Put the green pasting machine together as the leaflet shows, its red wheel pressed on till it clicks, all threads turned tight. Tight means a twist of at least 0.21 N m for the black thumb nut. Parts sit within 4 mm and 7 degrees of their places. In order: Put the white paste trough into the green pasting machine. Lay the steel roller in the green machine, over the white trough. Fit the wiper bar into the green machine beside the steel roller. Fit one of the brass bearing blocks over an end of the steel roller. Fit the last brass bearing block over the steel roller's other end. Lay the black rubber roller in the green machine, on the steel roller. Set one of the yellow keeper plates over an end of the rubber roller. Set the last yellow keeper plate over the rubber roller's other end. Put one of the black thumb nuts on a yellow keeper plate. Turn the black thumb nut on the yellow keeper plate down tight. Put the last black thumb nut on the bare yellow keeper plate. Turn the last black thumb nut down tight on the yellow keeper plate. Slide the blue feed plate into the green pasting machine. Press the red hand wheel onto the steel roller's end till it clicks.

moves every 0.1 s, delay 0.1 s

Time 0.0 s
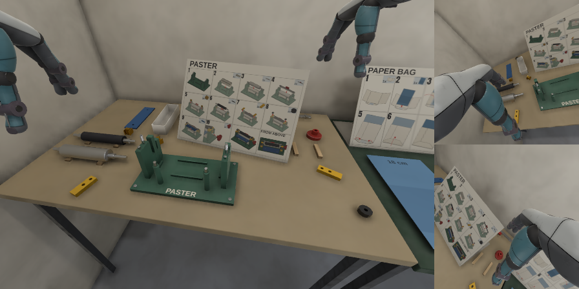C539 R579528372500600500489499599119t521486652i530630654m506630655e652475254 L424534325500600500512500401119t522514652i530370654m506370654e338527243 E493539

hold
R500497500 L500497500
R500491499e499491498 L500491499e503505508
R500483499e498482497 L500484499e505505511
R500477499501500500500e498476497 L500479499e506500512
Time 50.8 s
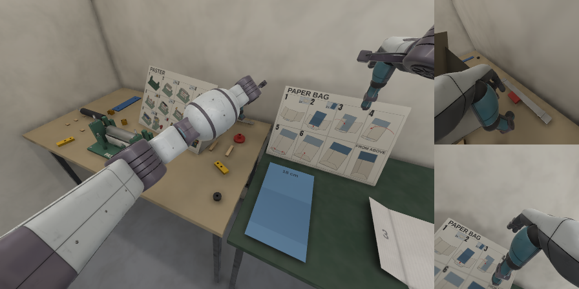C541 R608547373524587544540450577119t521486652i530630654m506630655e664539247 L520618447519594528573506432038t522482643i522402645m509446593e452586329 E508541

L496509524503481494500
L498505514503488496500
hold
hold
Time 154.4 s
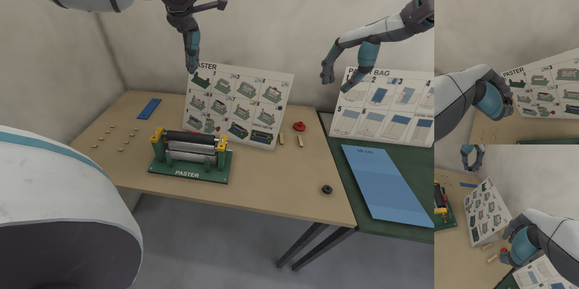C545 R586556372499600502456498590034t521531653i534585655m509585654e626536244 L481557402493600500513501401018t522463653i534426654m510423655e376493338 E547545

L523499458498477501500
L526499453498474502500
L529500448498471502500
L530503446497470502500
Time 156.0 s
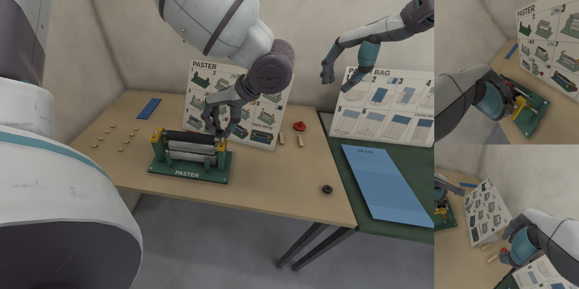C545 R586556372499600502456498590034t521531653i534585655m509585654e626536244 L504590358491599491581502442018t522463653i534426654m510423655e439472357 E547545

hold
hold
hold
hold
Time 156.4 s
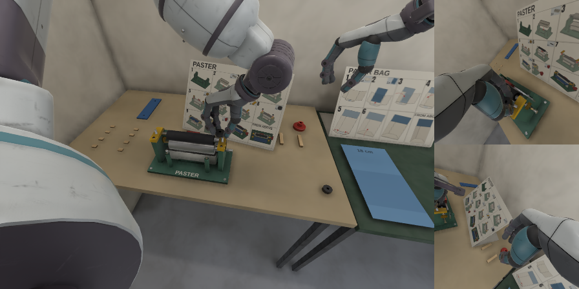C545 R586556372499600502456498590034t521531653i534585655m509585654e626536244 L504590358491599491581502442018t522463653i534426654m510423655e439472357 E547545

hold
L500489500
L500479500
L500476500
L500479500
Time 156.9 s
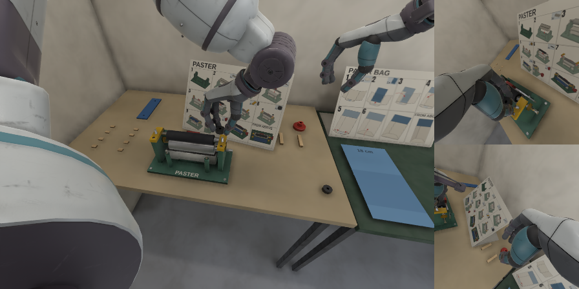C545 R586556372499600502456498590034t521531653i534585655m509585654e626536244 L504585358491599491581502442018t522463653i534426654m510423655e437470355 E547545

L500487500
hold
hold
hold
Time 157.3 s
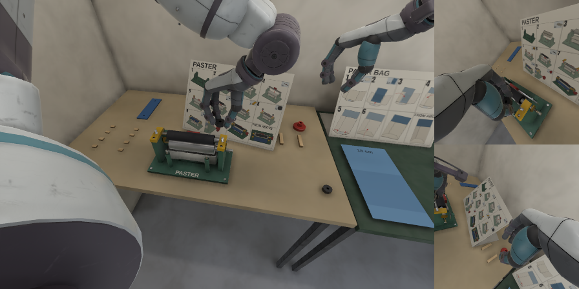C545 R586556372499600502456498590034t521531653i534585655m509585654e626536244 L504580358491599491581502442018t522463653i534426654m510423655e435468354 E547545

B500499501
B501496505
B502491513
B504485523
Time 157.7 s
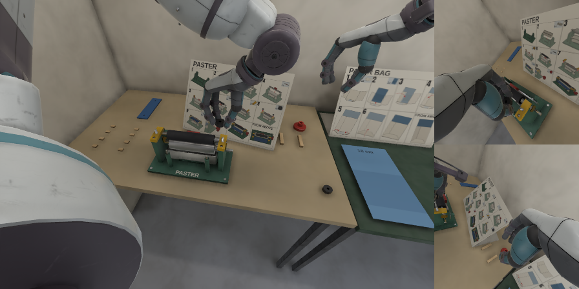C545 R586556372499600502456498590034t521531653i534585655m509585654e627536244 L504580358491599491581502442018t522463653i534426654m510423655e435468353 E547545

B507478533
B509473540
B510469546
B510467550
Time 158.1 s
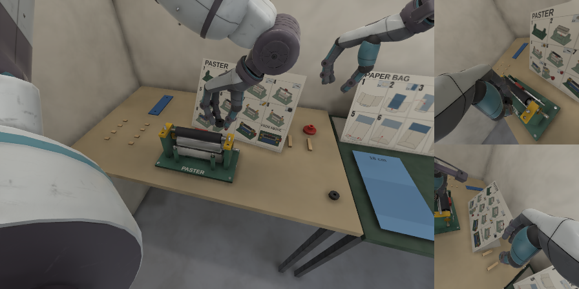C545 R586556372499600502456498590034t521531653i534585655m509585654e627536244 L504580358491599491581502442018t522463653i534426654m510423655e435468353 E547545

B511466552
B511466552
B510467550
B509470546
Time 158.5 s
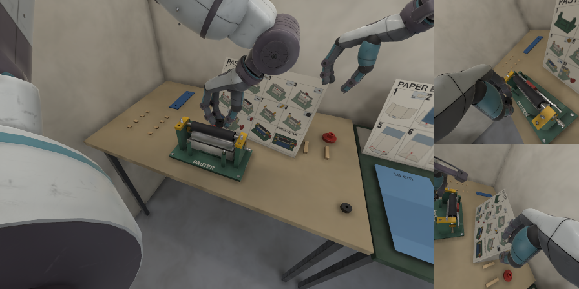C545 R586555372499600502456498590034t521531653i534585655m509585654e626536244 L504580358491599491581502442018t522463653i534426654m510423655e435468354 E547545

B509473541
B507478534
B505484525
B503490515
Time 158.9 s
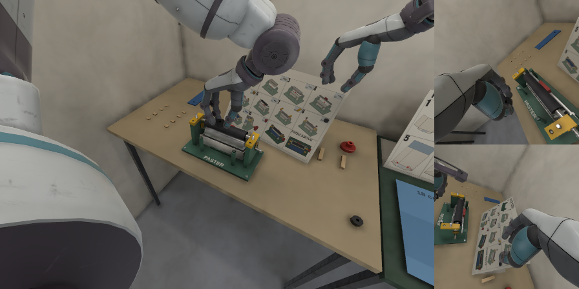C545 R586556372499600502456498590034t521531653i534585655m509585654e626536244 L504580358491599492581502442018t522463653i534426654m510423655e434468354 E547545

hold
hold
L499500501500501500500 B500500500
L496501507500507500500
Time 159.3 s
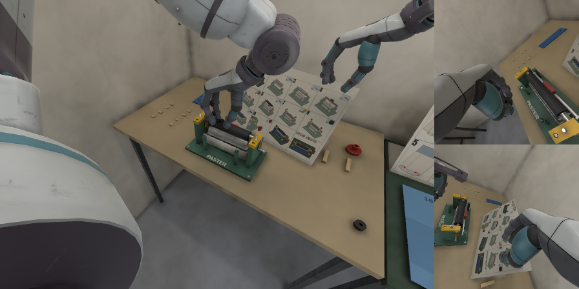C545 R586556372499600502456498590034t521531653i534585655m509585654e626536244 L504580358491599492581502442018t522463653i534426654m510423655e435468353 E547545

L492502514500514500500
L487503523500523499500
L482504529501530498500
L479504534501535498500
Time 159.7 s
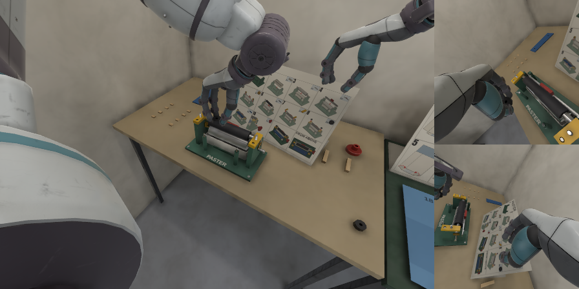C545 R586556372498600502456498590034t521531653i534585655m509585654e626536244 L501580364490599493568502427018t522463653i534426654m510423655e426471354 E547545

L479505535501536499500
L483504530501531500500
L487503524501525500500
L489503521501522500500
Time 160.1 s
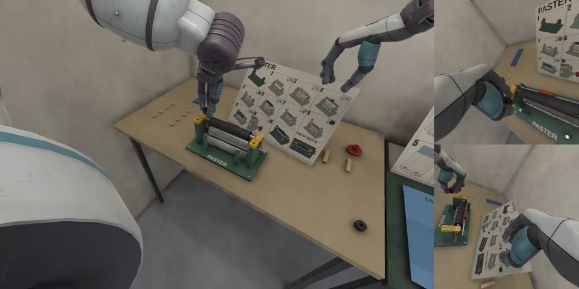C545 R586555372499600502456498590034t521531653i534585655m509585654e627536244 L493582378489599498526501403018t522463653i534426654m510423655e400485351 E547545

L490504520501521500500e461528487
L489506520501522500500e473501480
L488507521501522500500e481482476
L491510516501517500500e486489483
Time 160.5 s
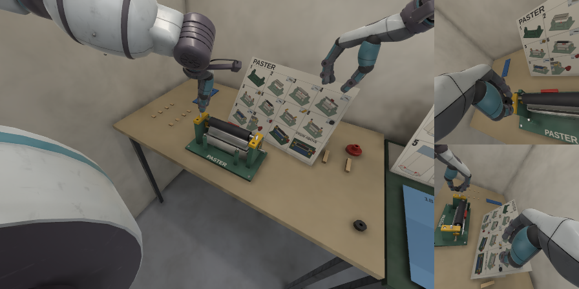C545 R586556372499600502456498590034t521531653i534585655m509585654e627536244 L488584387488599502494501400018t522463653i534426654m510423655e384494345 E547545

L495514509501509499500e492502494
L498512504500504499500
L499505502500501500500
L500501500
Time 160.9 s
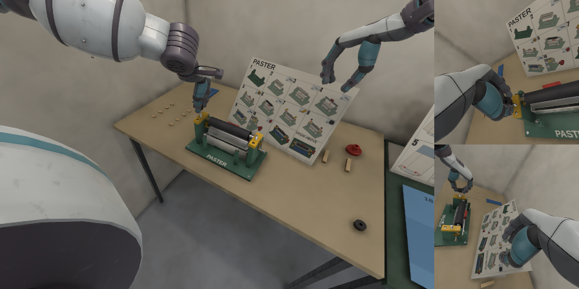C545 R586555372499600502456498590034t521531653i534585655m509585654e626536244 L485588392489599504477502403018t522463653i534426654m510423655e380492341 E547545

Lt503475492m499513495
hold
hold
Le498505501
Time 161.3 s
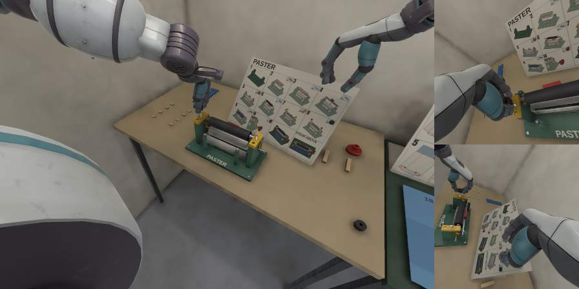C545 R586555372499600502456498590034t521531653i534585655m509585654e626536244 L485588392488599505477502403019t522463653i534426655m510423655e380492341 E547545

Lt503476492m499512495e491517502
Lt502482495i498507498m499510497e487529503
Le488533504
Li498508497e490531504
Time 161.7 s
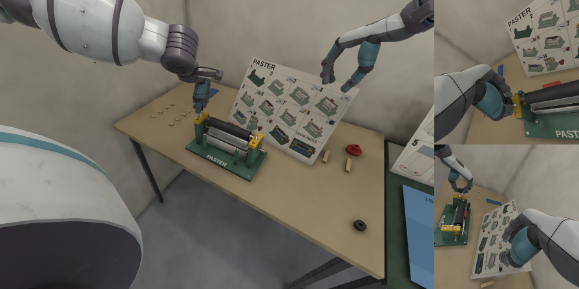C545 R586556372499600502456498590034t521531653i534585655m509585654e626536244 L485589392489599504477502403019t522463653i534426655m510423655e377499342 E547545

Lm499510496e491528503
L501500500e493528503
Le495526503
Le495523502
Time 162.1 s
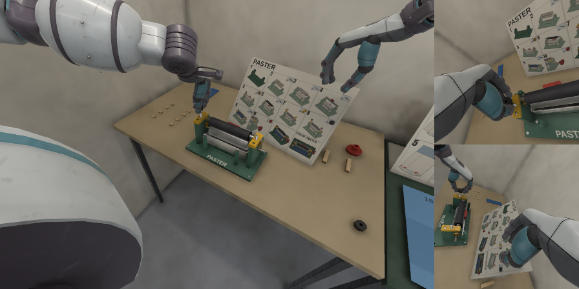C545 R586556372499600502456498590034t521531653i534585655m509585654e626536244 L485589392489599504477502403019t522463653i533425655m509423656e373511343 E547545

Le497520502
hold
hold
hold
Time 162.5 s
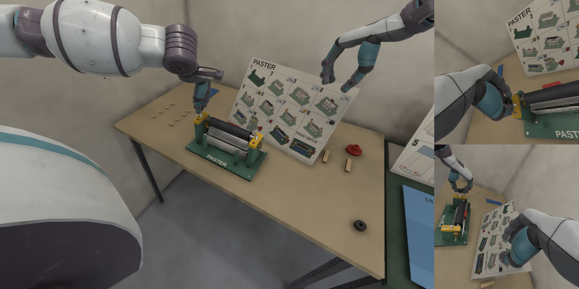C545 R586556372499600502456498590034t521531653i534585655m509585654e626536244 L485589393489599504477502403019t523463653i533425655m509423656e372519344 E547545

hold
hold
hold
Le498507500
L501500500e498512501
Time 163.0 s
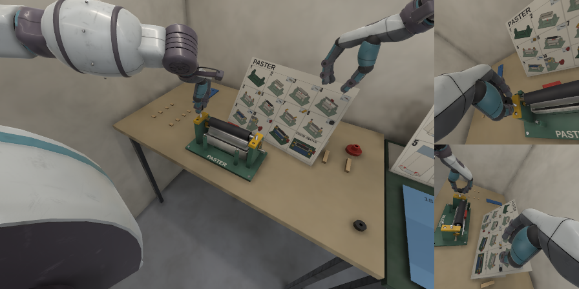C545 R586556372499600502456498590034t521531653i534585655m509585654e626536244 L485589393488599504477502403019t523463653i533425655m509423656e372519344 E547545

Le498512501
Le499511501
Le499512501
Lt500482495
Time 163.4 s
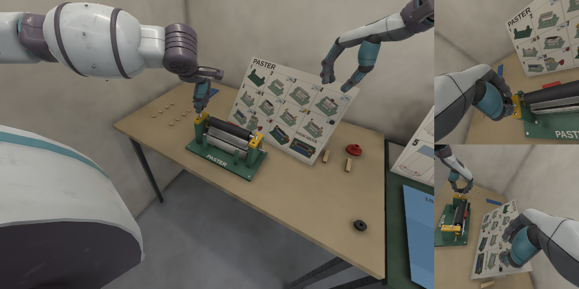C545 R586555372499600502456498590034t521531653i534585655m509585654e626536244 L485589392489599504477502403019t523463653i533425655m509423656e371523344 E547545

Le500509501
L500500500
L501499500e500508501
Le500508501
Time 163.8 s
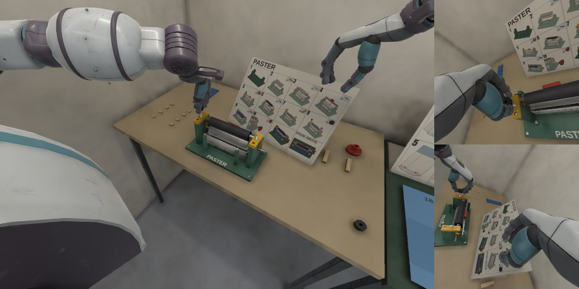C545 R586556372499600502456498590034t521531653i534585655m509585654e626536244 L485589393489599504478502403019t522463653i533425654m509423656e371527344 E547545

hold
Le500506501
hold
Le498505500
